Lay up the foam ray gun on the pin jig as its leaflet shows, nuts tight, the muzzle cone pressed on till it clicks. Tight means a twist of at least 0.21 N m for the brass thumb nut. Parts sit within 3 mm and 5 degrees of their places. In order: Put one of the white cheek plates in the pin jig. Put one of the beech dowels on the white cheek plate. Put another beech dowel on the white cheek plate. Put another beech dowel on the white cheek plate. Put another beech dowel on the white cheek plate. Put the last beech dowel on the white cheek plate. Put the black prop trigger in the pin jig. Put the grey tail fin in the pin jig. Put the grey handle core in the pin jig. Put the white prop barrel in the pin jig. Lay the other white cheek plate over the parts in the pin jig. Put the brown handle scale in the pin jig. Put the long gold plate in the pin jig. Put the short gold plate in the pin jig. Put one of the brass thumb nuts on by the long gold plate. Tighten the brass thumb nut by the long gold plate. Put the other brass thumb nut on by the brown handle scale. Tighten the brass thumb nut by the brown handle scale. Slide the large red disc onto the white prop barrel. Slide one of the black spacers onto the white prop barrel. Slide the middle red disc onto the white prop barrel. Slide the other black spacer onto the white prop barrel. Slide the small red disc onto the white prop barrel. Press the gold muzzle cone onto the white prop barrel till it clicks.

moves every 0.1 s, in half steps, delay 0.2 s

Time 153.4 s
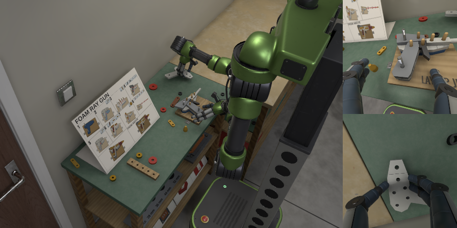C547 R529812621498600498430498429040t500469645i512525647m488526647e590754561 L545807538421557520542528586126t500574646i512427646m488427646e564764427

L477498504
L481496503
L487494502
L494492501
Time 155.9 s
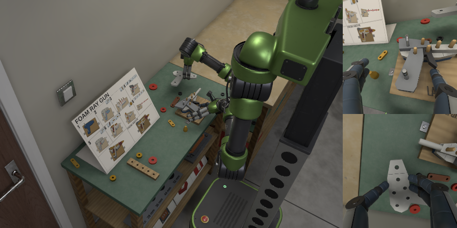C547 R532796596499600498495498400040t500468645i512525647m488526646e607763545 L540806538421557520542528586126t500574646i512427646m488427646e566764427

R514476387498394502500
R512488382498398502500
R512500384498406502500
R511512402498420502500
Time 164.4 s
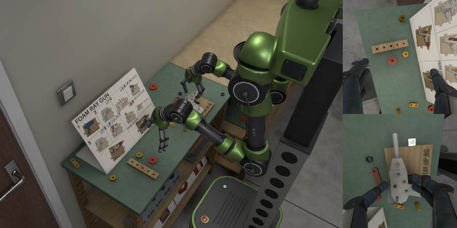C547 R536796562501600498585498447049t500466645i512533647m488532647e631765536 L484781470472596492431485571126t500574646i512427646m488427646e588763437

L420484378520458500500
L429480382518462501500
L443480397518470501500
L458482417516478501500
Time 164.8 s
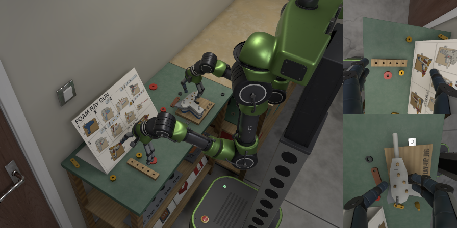C547 R536796562501600498585498447049t500466645i512533647m488532647e631765536 L470779450475597499415479549126t500574646i512427646m488427646e577765444

L475488447510486502500
hold
hold
hold
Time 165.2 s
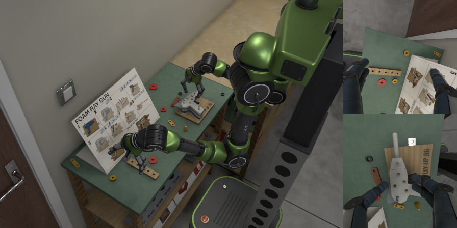C547 R535796562501600498585498447049t500466645i512533647m488532647e631765536 L464777439474597504411475538126t500574646i512427646m488427646e570765444

hold
hold
hold
L504498501
hold
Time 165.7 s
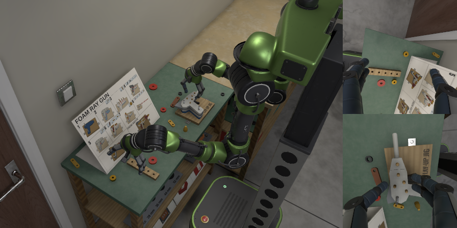C547 R536796562501600498585498447049t500466645i512533647m488532647e631765536 L464777439474597503411475538126t500574646i512427646m488427646e570765444

hold
L502498500
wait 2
R502488500491514505500t500491501i500508500m500509500
R502478502478530510500t500483501i500517500m500517500
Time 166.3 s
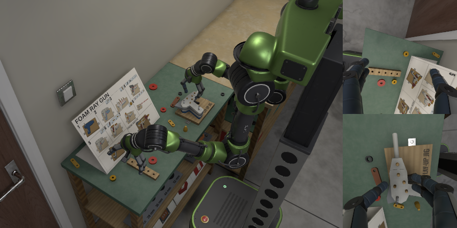C547 R536796562501600498585498447049t500466645i512533647m488532647e631765536 L464777439474597503411475538126t500574646i512427646m488427646e570765444

R499476506463556516500t500482500i500518500m500518500
R497484508448574521500
R492492511439588524500
R490496512437592524500
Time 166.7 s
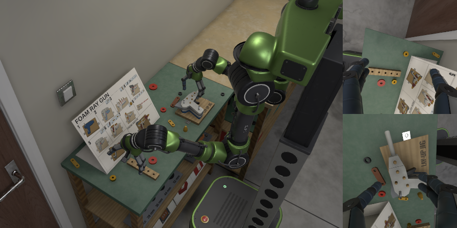C547 R535793562490598481568492427085t500448646i512550647m488550647e630765536 L464777439474597503411475538126t500574646i512427646m488427646e570765444

R485496514435594521500
R483494515436594519500
R481494517434596519500
R477492518434596517500
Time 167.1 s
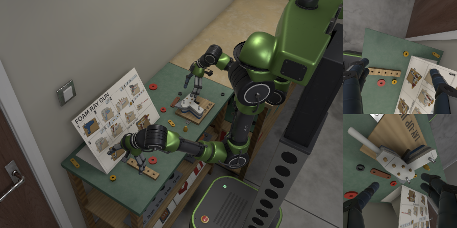C547 R532792564460582459524466409088t500447645i512552647m488552647e632765534 L464777439474597503411475538126t500574646i512427646m488427646e570765444

R474492520432594515500
R472492520432594515500
R470492521431594512500
R468494519432594508500
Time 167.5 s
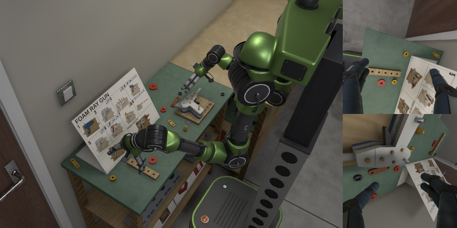C547 R526791567430560462481432429088t500447645i512552647m488552647e634765533 L464777439474597503411475538126t500574646i512427646m488427646e570765444

R468494519430594506500
R469494517428592504500
R469498515429592500500
R469500515427592497500
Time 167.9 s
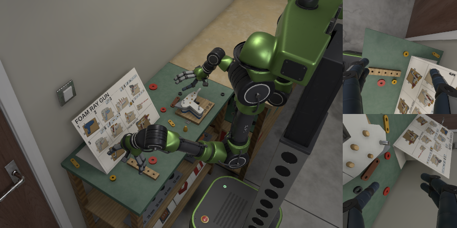C547 R520789570412545485458411481088t500447645i512552647m488552647e635765532 L464777439474597503411475538126t500574646i512427646m488427646e570765444

R472506511428592492500
R474510508427590487500
R479516504426590483500
R484524499427588477500
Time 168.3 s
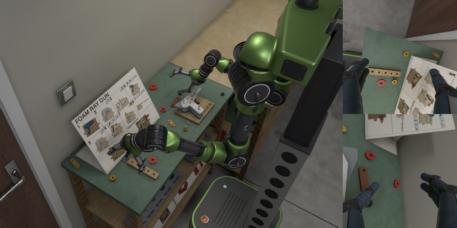C547 R514790573414548514461418542088t500447645i512552647m488552647e631765534 L464777439474597503411475538126t500574646i512427646m488427646e570765444

R489530496428586471500
R492538490429586465500
R498546486430584457500
R503550482431582451500
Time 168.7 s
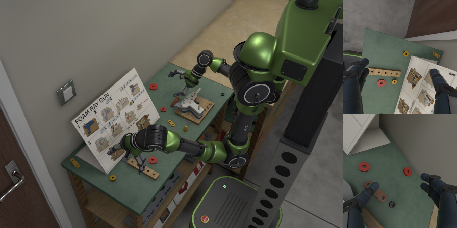C547 R512796573435570529485451586088t500447645i512552647m488552647e623765538 L464777439474597503411475538126t500574646i512427646m488427646e570765444

R508554479434580446500
R512556480437576440500
R511548482445568442500
R510536488454558447500
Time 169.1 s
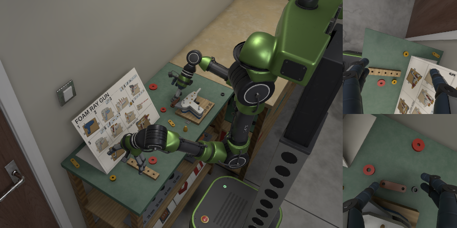C547 R513806570473595519521487597088t500447645i512552647m488552647e611763543 L464777439474597503411475538126t500574646i512427646m488427646e570765444

R506520491470538464500
hold
hold
hold
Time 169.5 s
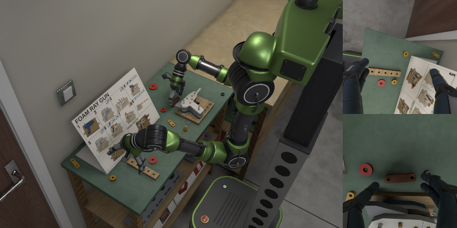C547 R515811568500600501544499590088t500447645i512552647m488552647e602761548 L464777439474597503411475538126t500574646i512427646m488427646e570765444

hold
hold
R502516502
R502532502
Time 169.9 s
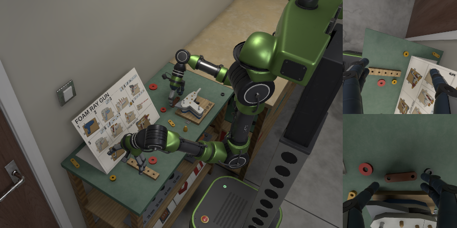C547 R515811567501600501544499590088t500447645i512552647m488552647e601761548 L464777439474597503411475538126t500574646i512427646m488427646e570765444

R502536502
R502530500
R502518500
hold
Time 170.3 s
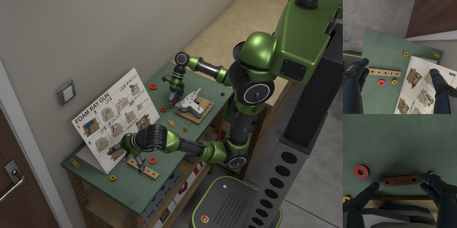C547 R515816568501600501544499590088t500447645i512552647m488552647e601761548 L464777439474597503411475538126t500574646i512427646m488427646e570765444

hold
hold
Rt500505500i500496500m500495500
hold
Rt500506500i500496500m500495500
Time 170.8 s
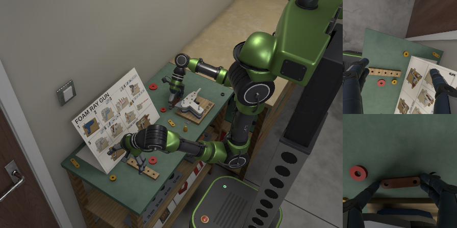C547 R515817568501600501544499590087t500447645i512552647m488551647e602761548 L464777439474597503411475538126t500574646i512427646m488427646e570765444

Rt500506500i500496500m500495500
Rt500506500i500496500m500495500
Rt500501500i500499500m500499500
Rt500505500i500497500m500497500
Rt500507500i500496500m500496500
R502496500
R502488500i500495500m500495500
R502478500m500494500
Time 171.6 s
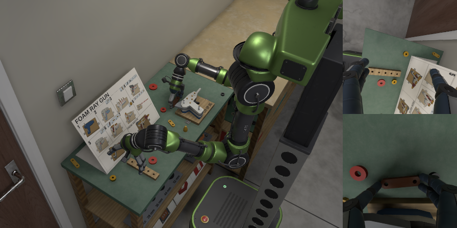C547 R515817568501600501544499590078t500453645i512549647m488547647e602761548 L464777439474597503411475538126t500574646i512427646m488427646e570765444

R502468500
R502468498500502500500
hold
hold
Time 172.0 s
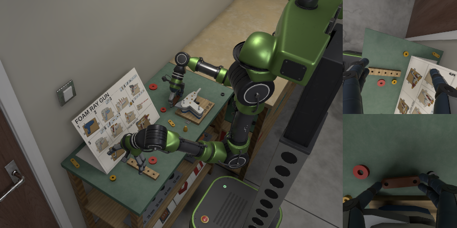C547 R515814568500600501544499590077t500453645i512549647m488546647e602761548 L464777439474597503411475538126t500574646i512427646m488427646e570765444

hold
hold
R502484500512486512500
R502468502526470527500
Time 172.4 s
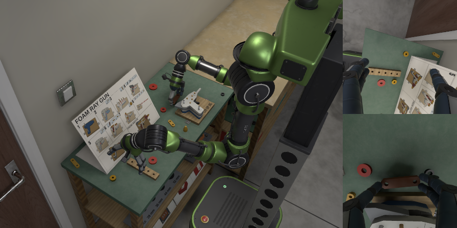C547 R515812568501600501545499589077t500453645i512549647m488546647e602761548 L464777439474597503411475538126t500574646i512427646m488427646e570765444

R503452505541452542500
R505442505552440550500
R507436507558432551500
R507434505562426549500
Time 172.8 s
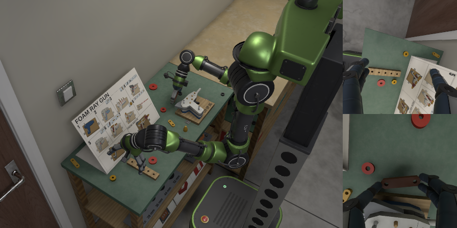C547 R514805569478596519524487596077t500453645i512549647m488546647e610763543 L464777439474597503411475538126t500574646i512427646m488427646e570765444

R510440504566424542500
R512446502567420536500
R515452496568418528500
R519460493567416522500
